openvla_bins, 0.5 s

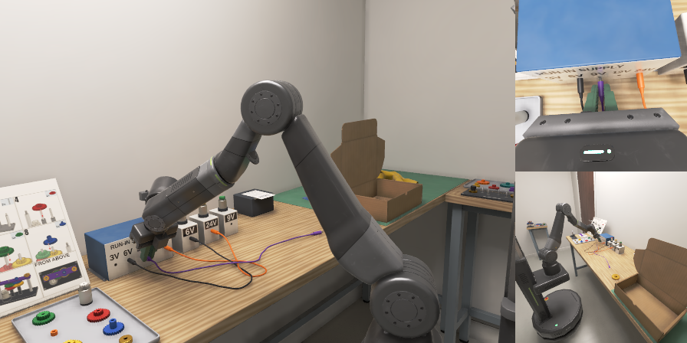R -300 228 1060, -35 76 55, 71 -17 68, 10. Base. Camera 476, -4 -98 -20

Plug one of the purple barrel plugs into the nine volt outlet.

119 126 136 128 128 128 1 128 128 128
